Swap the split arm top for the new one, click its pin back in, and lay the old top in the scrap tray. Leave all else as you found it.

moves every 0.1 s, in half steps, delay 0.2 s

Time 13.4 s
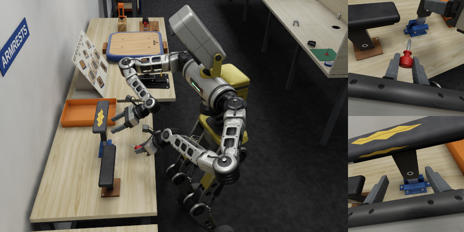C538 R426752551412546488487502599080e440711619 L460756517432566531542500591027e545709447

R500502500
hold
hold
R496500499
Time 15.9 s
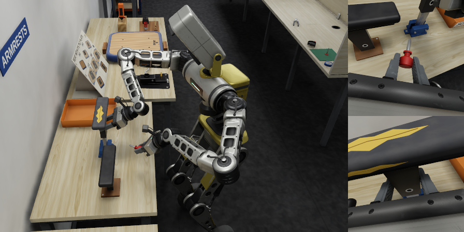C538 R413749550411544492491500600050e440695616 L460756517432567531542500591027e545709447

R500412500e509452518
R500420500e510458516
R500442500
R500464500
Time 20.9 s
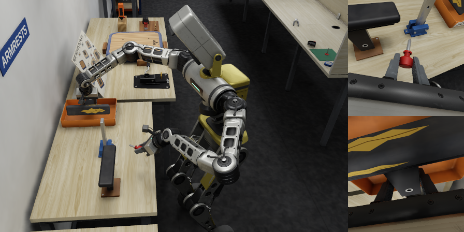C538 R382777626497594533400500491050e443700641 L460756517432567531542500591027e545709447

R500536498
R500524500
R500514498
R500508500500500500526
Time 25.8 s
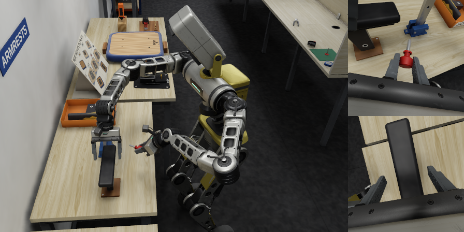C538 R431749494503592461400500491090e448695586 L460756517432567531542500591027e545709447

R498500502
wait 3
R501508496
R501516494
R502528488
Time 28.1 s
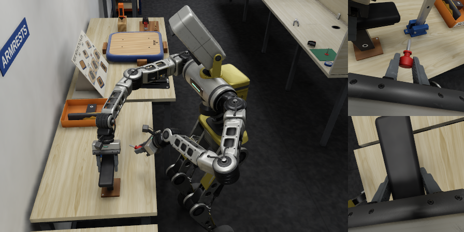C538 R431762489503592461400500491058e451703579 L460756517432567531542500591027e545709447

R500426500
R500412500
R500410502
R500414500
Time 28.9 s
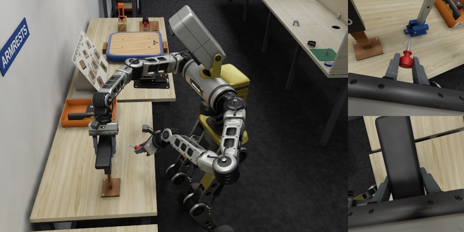C538 R431734489503592461400500491058e452689579 L460756517432567531542500591027e545709447

hold
hold
hold
R496494512e493490515
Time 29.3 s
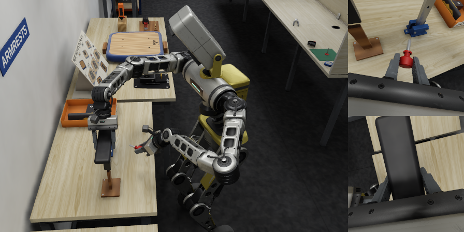C538 R431729489503592461400500491058e453687578 L460756517432567531542500591027e545709447

R491488527e485484532
R485476554
R480468574
R475462587
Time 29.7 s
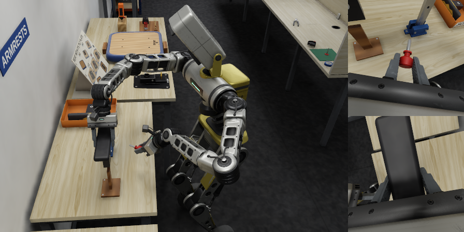C538 R430727493503592461400500491058e452685581 L460756517432566531542500591027e545709447

R476460593
R478462596
R478462596
R476462595
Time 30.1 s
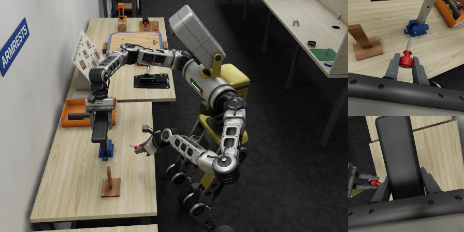C538 R425720512503592461400500491058e445681599 L460756517432567531542500591027e545709447

R476462595
R476462595
R479466592
R481478578e508494560
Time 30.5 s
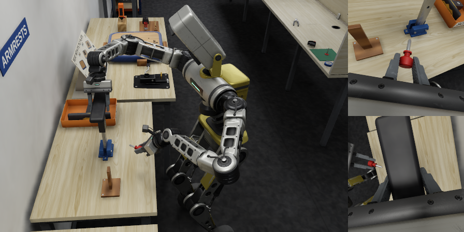C538 R420712532503592461400500491058e443679618 L460756517432567531542500591027e545709447

R486494559
R492512533
R496524513
R499528504
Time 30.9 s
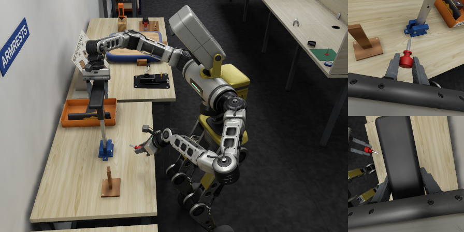C538 R416709547503592461400500491058e444678631 L460756517432567531542500591027e545709447

R500524502
R500522500
R500520500
R500514500
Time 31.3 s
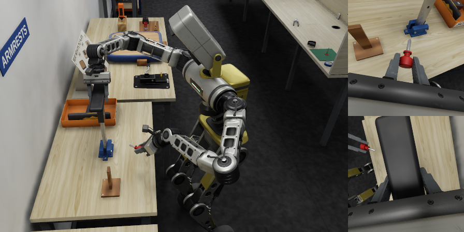C538 R416715548503592461400500491058e443681634 L460756517432567531542500591027e545709447

R502508500
hold
hold
hold
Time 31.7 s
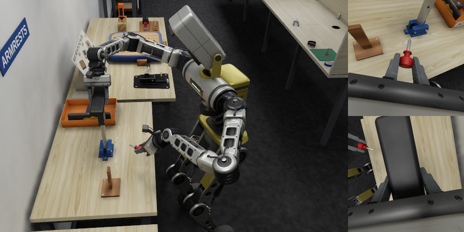C538 R416718548503592461400500491058e443682634 L460756517432567531542500591027e545709447

hold
hold
R500496500
hold
R502496500
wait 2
R500506500
R500516500
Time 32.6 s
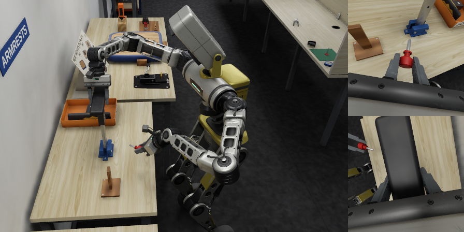C538 R416718548503592461400500491058e443682634 L460756517432567531542500591027e545709447

R502534500
R502546500
R502558500
R500562502
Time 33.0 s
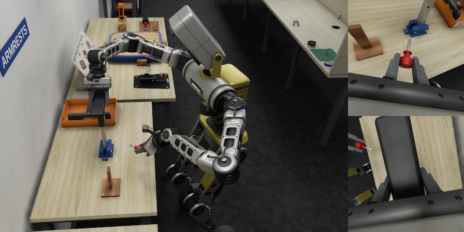C538 R416722548503592461400500491058e443684635 L460756517432567531542500591027e545709447

R500560500
R502552500
R502540500e499512504
R502530502e500506502
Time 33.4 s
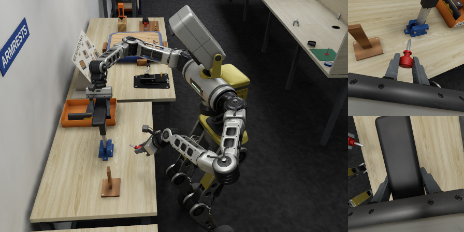C538 R416735548503592461400500491058e442690636 L460756517432567531542500591027e545709447

R502516500
R502510500500500498532
hold
hold
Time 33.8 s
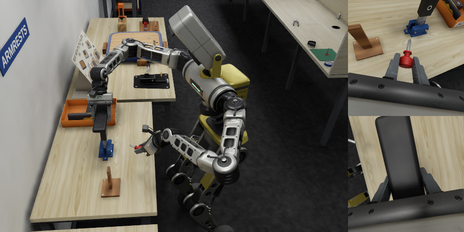C538 R416742548503592461400499491058e442692637 L460756517432567531542500591027e545709447

hold
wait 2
R500498500 L500500502
R499488504 L492502509500498500500
R498472512 L483504519500492498500
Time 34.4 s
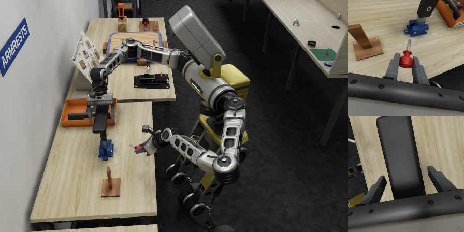C538 R416743548504592461400500491090e442692636 L460756517432567531542500591027e545709447

R498450526 L467508539498484498500
R502432539 L454512557498476498500
R509428554 L446514570500470498500e388540562
R517432566 L445514574500468498500e388538579
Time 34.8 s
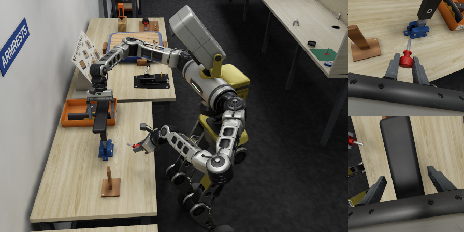C538 R416739550504592461400500491090e443690639 L458757520432567528538499593027e537712449

R526440577 L443514576500466500500e393536594
R529444580 L443514576500466502500e404534604
R530448578 L447512572500468502500e420528604
R527454571 L453510565500472502500e437522599
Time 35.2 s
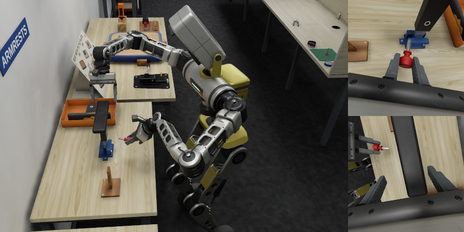C538 R419724562503592461400500491090e448686650 L446760535428568513517499599027e513721466

R519466554 L463506549500480502500e457512576
R512480535 L477504531500488502500
R506490515 L490504512500494502500
hold
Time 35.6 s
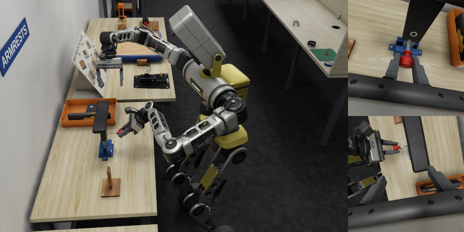C538 R425712579503592461400500491090e454686662 L434762551426568495493500600027e499725486

hold
hold
hold
hold
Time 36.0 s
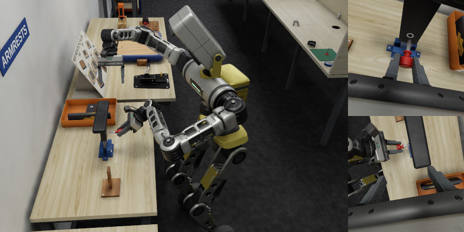C538 R426711581504592461400500491090e455686663 L433763552426567493490500599027e498726489

hold
R500502498
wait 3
L496500499
L494500499
L488500498
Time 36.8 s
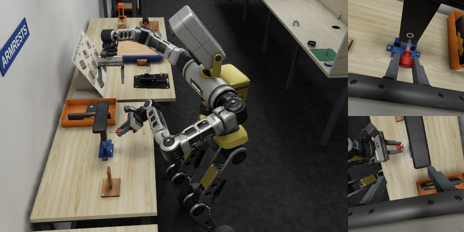C538 R426711581504592461400500491090e455686663 L433763552426567493490500600027e498726489

L482500499
L480500499
L482500499
L486500498500500498500
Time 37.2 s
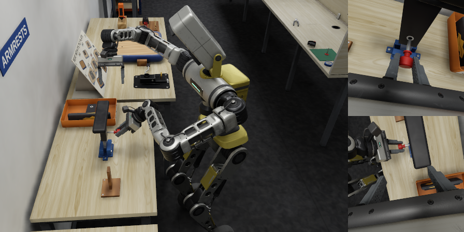C538 R426711581504592461400500491090e455686663 L430763552426567493490500599027e498726489

L490498498
hold
hold
L494500501
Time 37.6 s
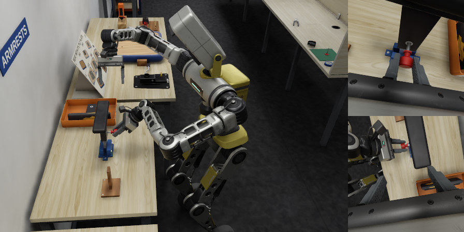C538 R426711581504592461400500491090e455686663 L428763552427568493490500600027e497725490

L490500500
L484500499
L478500498500502502500
L472500497
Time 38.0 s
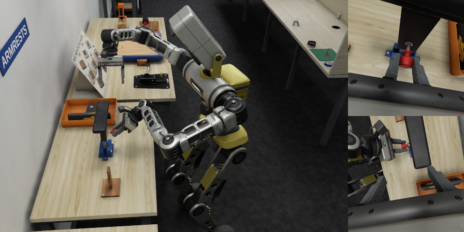C538 R426711581504592461400500491090e455686663 L427763552427568492490500599027e497725490

L470500497
R496502501 L462500498
L460500497
L468500497
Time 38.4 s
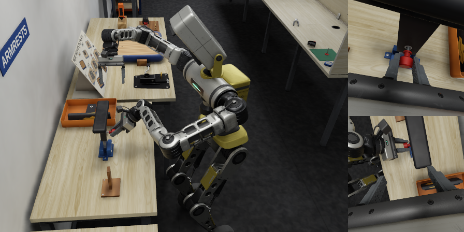C538 R426711581503592461400500491090e455686663 L425763551427568493490500600027e497725491

L472500497
R494502499500500500500
hold
L480500499
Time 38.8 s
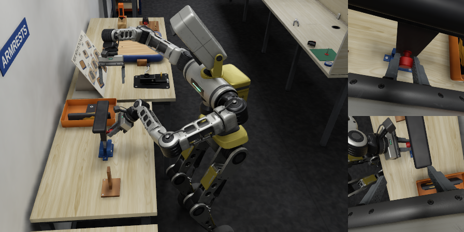C538 R426711581503592461400500491090e455686663 L422763551427568493490500600027e496724492

R496504501 L488500498
L496500499
L504500501
hold
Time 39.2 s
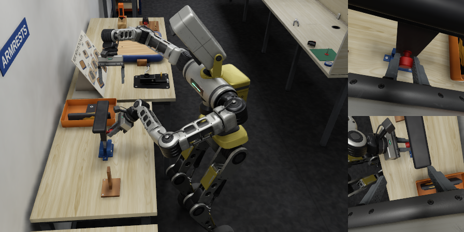C538 R426711581503592461400500491090e455686663 L422763551427568493490500600027e496724492

hold
hold
L504498501500500500536
hold
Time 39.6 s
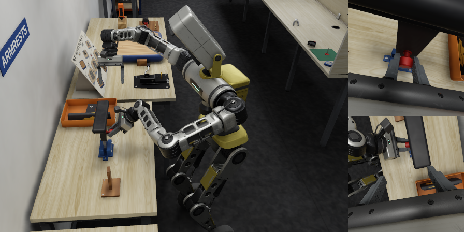C538 R426711581503592461400500491090e455686663 L422763551427568493491500600027e496725491

hold
hold
L506502501
L516502503
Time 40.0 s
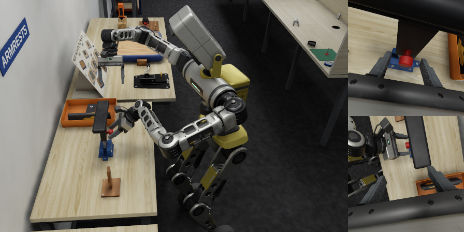C538 R426711581503592461400500491090e455686663 L423763551427568493491500600063e497725491

L531500499
L550496494500504500500
L562490482500512500500
L564482466500520500500e537484427
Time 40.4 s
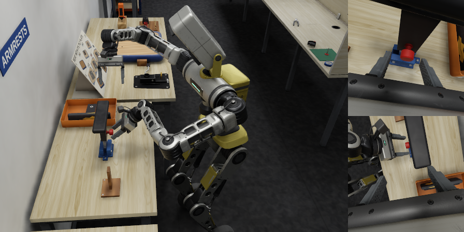C538 R426711581504592461400500491090e455686663 L427763551427568493491500600063e497725490

L561476453500526500500
L555472448500530500500
L544476453500526500500
L530482466500518500500
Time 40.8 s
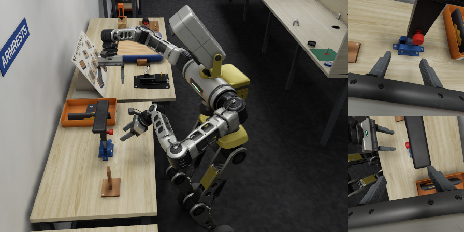C538 R426711581504592461400500491090e455686663 L441759544426567505507500600063e505723476

L517490485500510500500
L507498495
hold
hold
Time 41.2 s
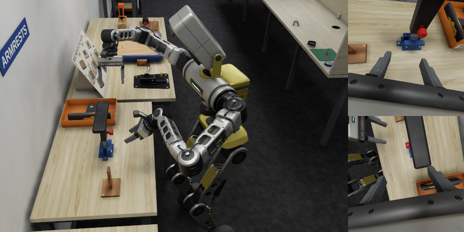C538 R426711581504592461400500491090e455686663 L447755538427567514518500598063e515719464

hold
hold
hold
hold
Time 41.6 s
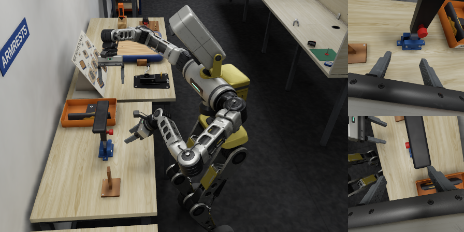C538 R426711581503592461400500491090e455686663 L447756538427567514518500598063e515719464

hold
hold
hold
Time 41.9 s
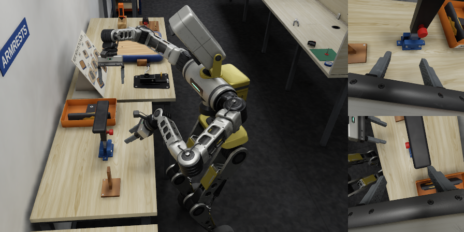C538 R426711581503592461400500491090e455686663 L447756538427567514518500598063e515719464

hold
hold
hold
hold
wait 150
done
